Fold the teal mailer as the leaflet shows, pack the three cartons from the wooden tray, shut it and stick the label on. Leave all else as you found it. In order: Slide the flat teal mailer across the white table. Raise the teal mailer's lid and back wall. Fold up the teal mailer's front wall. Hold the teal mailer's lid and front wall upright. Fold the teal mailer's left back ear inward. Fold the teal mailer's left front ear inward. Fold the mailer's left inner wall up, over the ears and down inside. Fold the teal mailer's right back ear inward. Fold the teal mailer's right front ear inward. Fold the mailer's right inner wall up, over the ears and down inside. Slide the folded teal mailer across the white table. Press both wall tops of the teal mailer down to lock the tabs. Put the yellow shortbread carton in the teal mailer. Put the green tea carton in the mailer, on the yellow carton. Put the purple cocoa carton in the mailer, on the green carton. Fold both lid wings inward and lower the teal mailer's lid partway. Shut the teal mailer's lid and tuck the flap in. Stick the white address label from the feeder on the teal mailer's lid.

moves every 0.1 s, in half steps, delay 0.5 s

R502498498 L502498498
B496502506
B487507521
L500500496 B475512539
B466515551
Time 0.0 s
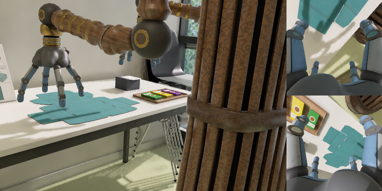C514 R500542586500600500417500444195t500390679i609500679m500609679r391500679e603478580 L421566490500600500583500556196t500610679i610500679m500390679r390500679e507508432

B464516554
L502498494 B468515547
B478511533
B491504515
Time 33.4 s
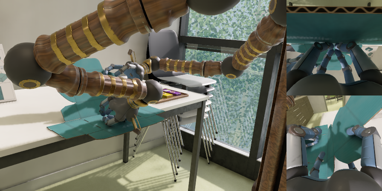C514 R474567571431528433476578558111t500434679i565500678m500565679r434500679e611538564 L469591515440554560478560423011t500515679i514499679m499485679r485500679e435526408

R549508438531490484500t500512500i489500500m500488500r512500500 L523472475t500512498i527502499m500484500r484500500e498494506
R547508440529490485500t500511500i489500500m500489500r512500500 L544476450498498500500t500506498i518499497e502506502
R525510439523490487500t500506499i491500498m500491498r510500498 L561480433498498498500i497495497e508516502
R485512433512494493500t500501500i499500500m500499500r501500500 L564482427498500498500i488495498m500497500e512522499
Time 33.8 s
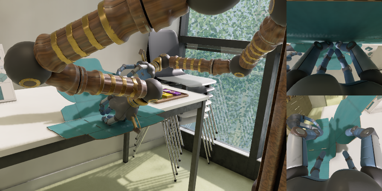C514 R487569572435540436478571567093t500444679i556500679m500556679r443500679e624536565 L468589515440554559478560423018t500521681i523504682m500484679r484500679e434525408

R452514428504496496500t500501500i499500500m500498500r502500500 L564484427498500498500i487496499e514526503
R438516427t500511496i486500495m500485495r515500495e450506506 L564484427496498496500e518530507
R441518433t500501501i500500501m500499501r501500501e452510502 L561502433e522534509
R451524442t500502499i497500499m500497499r504500499e458516496 L553536443e526540507
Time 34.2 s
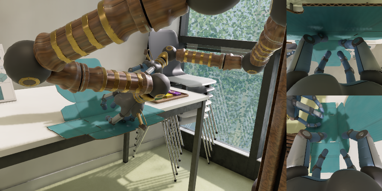C514 R497572560444560443480557580067t500457678i543500678m500543678r457500678e635531566 L477584506440555558479559422043t500532679i545504680m500469679r470500679e435526408

R456528450t500495502i506500503m500507503r493500503e460518494 L534560462e522536501
R456528454e460518494 L511566487e514524495
R466522462e470514493 L498552500
R485510481 L496524500
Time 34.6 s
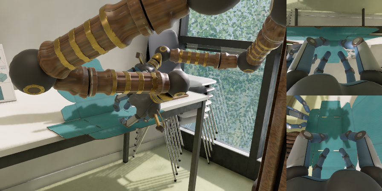C514 R486576545446562443479556580052t500463677i536500676m500535676r465500676e627532567 L491582492441557557480558421044t500532679i533500679m500468679r469500679e438532409

Rr499500500
L502498498
hold
hold
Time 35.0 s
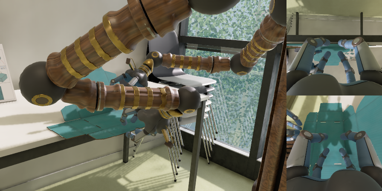C514 R477582535446562443479556580063t500458678i541500679m500541679r459500679e619535566 L495595488441557557480558421044t500532679i532500679m500468679r469500679e442538410

hold
L500498500
hold
L500500500
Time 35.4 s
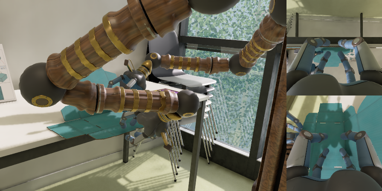C514 R477582534446562443479556580064t500458679i542500679m500541679r458500679e619535566 L495595488441557557480558421044t500532679i532500679m500468679r469500679e442538409

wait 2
R500508498 L494500502
R500516496 L488500509
R498520496 L485500511
R498518498 L485498511
R500518496 L485498511
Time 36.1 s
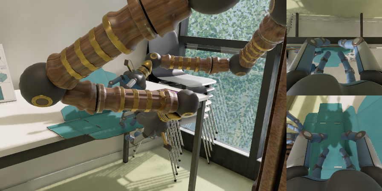C514 R477582534446562443479556580064t500458679i542500679m500541679r458500679e619535566 L495595488441557557480558421044t500532679i532500679m500468679r469500679e442538409

R500520496 L485500511
R500520496 L484500509
R498520496 L486498509
R498518494m497504501r497503501 L492482504498502498500
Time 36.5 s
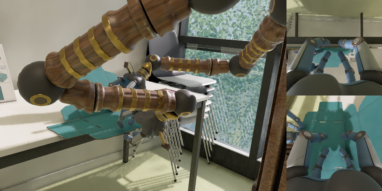C514 R476586534446561443479556580064t500458679i542500679m500541679r458500679e618537564 L492595490441557557480558421044t500532679i532500679m500468679r469500679e441537408

R498516494r495505501 L498464500496502494500e486480499
Rm494508502r494506502 L496456502494500492500e484478497
R498514492498500502500r493507502 L492456506494500492500e486478493
R498514492m493510503r492508503 L487456511494502490500i498499499
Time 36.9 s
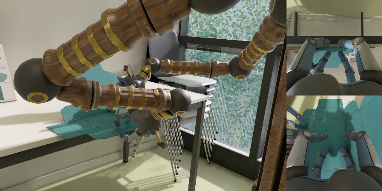C514 R476589534445562443479556580060t500458679i542500679m503538678r461497678e618539563 L489595493441557557480558421044t500532679i532500679m500468679r469500679e440535407

Rm492511503r491509503 L483460515493504486500t500496498
Rm491512503r490509503 L477464519491504480500i496497498
Rm491513503r489510503 L473468523489504479500t500495497
Rm490513503r488511503 L471474527489504477500t500495498i495496498
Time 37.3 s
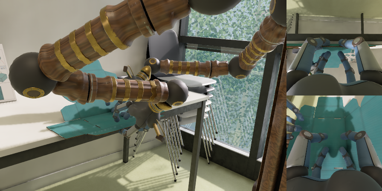C514 R476589534446563444480555581058t500458679i542500679m504536677r463494677e618538564 L488589493444562555482556419046t500534680i534501680m500468679r469500679e437530406

Rm490514504r488512503 L467482530489504477500t500495498e481466473
Rm489514504r487513503 L466488532489504479500i495495498
Rm489514504 L466494532491504482500t500496499
Rm489515504r486514503 L466502532491502484500
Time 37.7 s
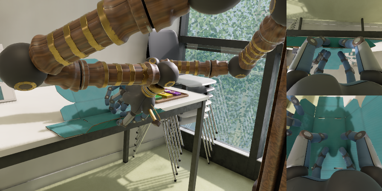C514 R476589534446563444480555581060t500458679i542500679m503537677r463495678e618538564 L484581497453571552487553416046t500534680i534502680m500468679r469500679e432524399

Rm488515504r486514503 L467508530491502486500i495496498
Rm488516504r485515503 L479506519496500492500
L492502506t500498499i501501500
Rm487517504r484516503 L511500489504500506500i503503501e500500500
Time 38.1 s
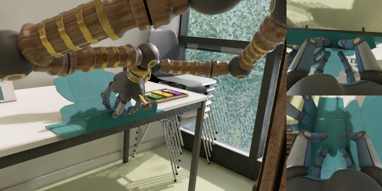C514 R476589534445563445480555581061t500458679i542500679m502539678r462497678e618539564 L478579503467582546493547412043t500531678i533501679m500468679r469500679e429518395

L523496477509500512500
Rr484516502 L525486475509498512500i502502501
Rm487517504r483516502 L521476481506498510500t500500501
Rm487518505r483517503 L515466487
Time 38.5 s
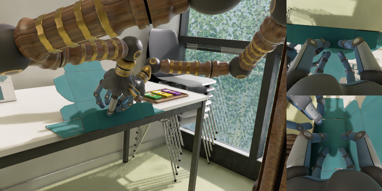C514 R476588534445562445480555581062t500458679i542500679m502539678r461497678e618539563 L473579507475587542496543410043t500531678i528497677m500468679r469500679e428517394

Rm487518505r483517503 L510460492t500501500
Rr483517503 L504474494t500501500
Rm486518504r482517503 L502492498
hold
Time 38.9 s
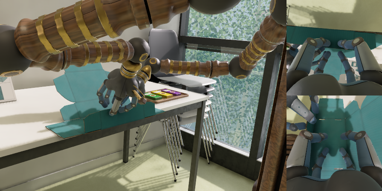C514 R476588534445562444480555581062t500458679i542500679m501540678r460498678e618539563 L477577503469583546494547412042t500530678i532501679m500468679r469500679e429517395

Rm486519504 Lt500501500
Rr481517503
R502520496 L498500502500500498500t500497500i498500500m500503500r502500500
R504508496m486520504e496500500 L489500515495504488500t500491500i492500500m500508500r508500500e493488488
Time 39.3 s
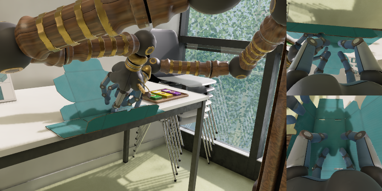C514 R476588534445562444480555581063t500458679i542500679m501540678r460499678e618539563 L479570502468582547493548412043t500531679i532500679m500468679r469500679e428516396

R504496496r481517503e498494504 L479500529491506476500t500488500i488500500m500512500r512500500e491484480
R504486496r482514503e500494504 L474498535491506470500t500488500i488500500m500512500r512500500e493488478
R508476498t500497500i504500500m491517502r481512502e504492506 L476498535490506468500t500495500i489500500m500508500
R516464509t500491500i509500500m492519499r479508500e512486507 L476498533491506470500t500495500i494500500m500506500r506500500
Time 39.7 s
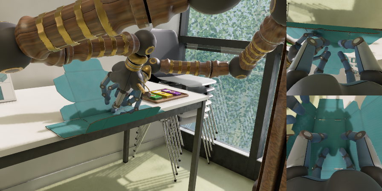C514 R476588534445562444480555581063t500458679i542500679m500541678r460499678e618539563 L479570502468582547493547412044t500532679i532500679m500468679r469500679e428516395

R527448521t500486500i514500500m499520498r478502499e521478511 L478500533493506470500t500497499i497500498m500504498r504500498
R538432532t500483500i517500500m508507497r490492498e531470515 L485514531497504478500t500491496i489500494m500512494r512500494
R548428542t500483500i518500500m511502498r497488498e537468514 L495530526499504488500t500498499i497500498m500504498r503500498
R555446557t500483500i518500500m510503499r497489499e540474508 L501542524500502496500t500496498i492500497m500507497r507500497
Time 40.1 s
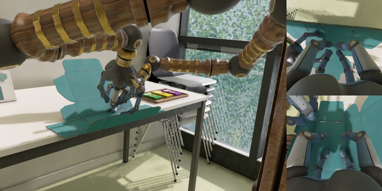C514 R476585533445562444480555581074t500458679i542500679m491552682r450512680e619536565 L474571508484589543498543410019t500518679i520500679m500480679r480500679e427513392

R557468565t500483500i518500500m506510499r492491500e538484502 L503548522t500501500i499500500m500501500r501500500
R551486570496498506500t500483500i518500500m503515500r487494500e530500495 L505552520
R537494570495498512500t500488500i513500500r489497500 L505550518t500502502i503500502m500497502r497500502
R517500565493498520500m500507500 L503540512
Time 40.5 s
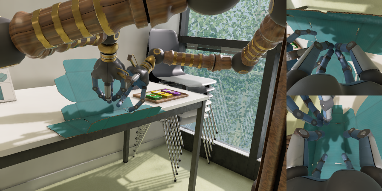C514 R482573539445562444480555581109t500441679i558500679m492570680r429512679e626530568 L471573515503592539502539408005t500512677i512500676m500488677r488500676e427515393

R499504560489496527500 L500530506
R491506557487496531500 L500522502
R489506555488498533500 L500520498
R484506545489498531500 L502518498
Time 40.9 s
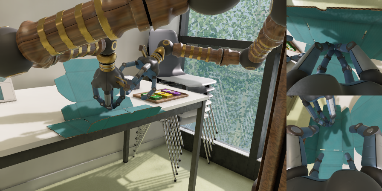C514 R493566555443559442477556580142t500419679i580500679m500581679r420501679e634530567 L471584520504592538502538408007t500514677i512501677m500488677r488500677e430520397

R480504533491500524500 L502516498
R485502515495500514500
L500508498t500505502
Lt500506503
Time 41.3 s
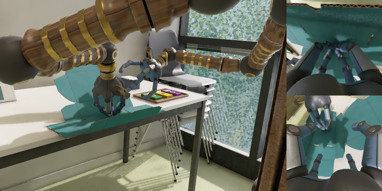C514 R492566568435541436463557574150t500415679i584500679m500585679r416500679e629540562 L471591522504592538502538408010t500515679i514500679m500486679r485500679e431524397

R500500498 Lt500507503
R494500492e496494504 Lt500508504
R466498466502502500500e488502501 Lt500509505
R437496437e476512493 Lt500509505r499501501
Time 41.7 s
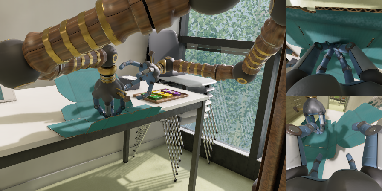C514 R489567574430526433454555570150t500415679i584500679m500585679r416500679e623544560 L471592522504592539502539408005t500510677i515500679m500486679r485500679e432525397

R422498424500502500500e465516490 Lt500510505
R430494427502504502500e469516489 Lt500511506
R473486441506502510500e501518486
R518476455511498515500t500499500i501500500m500501500r499500500e531522480 Lt500512506
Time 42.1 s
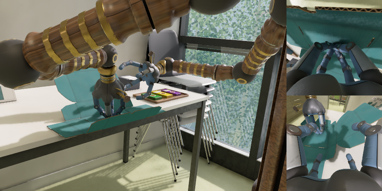C514 R488567573430527434455555570150t500415679i584500679m500585679r416500679e622544560 L471593522504592539502539408006t500511676i515500679m500486679r486500678e432525397

R538472464517496519500t500497500i504500500m500504500r496500500 Lt500513507
R538474462523496523500t500499500i501500500m500501500r499500500 Lt500514507
R538480458525494523500t500494500i506500500m500506500r494500500
R540486456525494521500t500498500i502500500m500503500r498500500e538524468 L502510498t500515507
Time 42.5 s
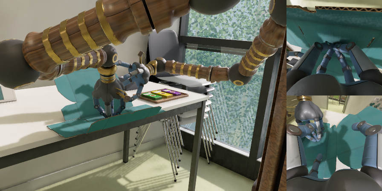C514 R473566557429527435455553572150t500415679i584500679m500585679r416500679e619547557 L471592522504592539502539408006t500511677i515500679m500486679r486500679e432524397

R544490456525492521500t500493500i507500500m500509500r493500500e540524468
R546494456525492521500t500499500i502500500m501504500r498500500e538526462 Lt500516507e500500504
R546500458527492519500t500494500i507500500m501508499r493500500 Lt500517507
R544508460527490519500t500490500i510500500m501512499r490500500
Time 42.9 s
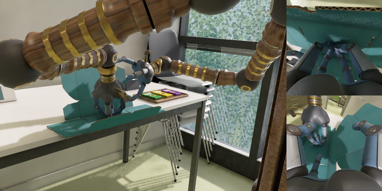C514 R481561550426524437446535577154t500414679i586500679m500587679r413500679e629554550 L471592522504592539502539408006t500512677i515500679m500486679r485500679e432524397

R531514476525490521500t500489500i511500500m500514499r489500500 Lt500518508
R518518493523492521500m500511499 Lt500518508
R512522501525492521500 Lt500519508
R510522502525494521500m500501500e499514482
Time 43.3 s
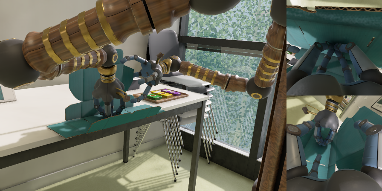C514 R491559541425524439439510579167t500408679i592500679m500595679r408500679e640560541 L471592522504592539502539408007t500512677i515500679m500486679r485500679e432524397

R508526498521494515500m500497501 Lt500519508r500499500
R506532496517496511500m499495501 Lt500520508
R504534494512496509500m499494501
R502532496512496509500m499495501
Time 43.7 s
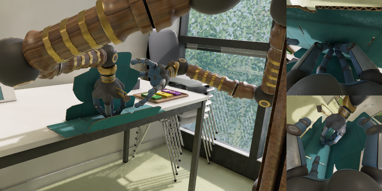C514 R497563537424523439435484574195t500397679i603500679m500611677r397500679e642566533 L471592522504592539502539408007t500512677i515500679m500486679r485500679e432524397

R494520504m500496501
R485510513500500498500m500496501
R479506519496500496500r495499498
R479504519t500499500i502500499m500500501r489499497 Lt500519509
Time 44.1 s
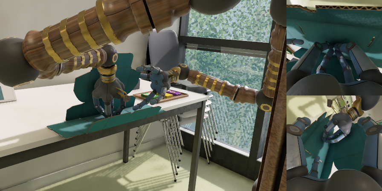C514 R499569537424522439436465568192t500396679i604500679m500608678r396500679e642569528 L471592522504592539502539408008t500513677i515500679m500486679r485500679e432524397

R481498517498502498500r486499496
R485494515498502498500t500499500m500501500r483500495
R489490513498502498500i501500500r482500495e493486522 Lt500520508
R491486510498502498500r482500495
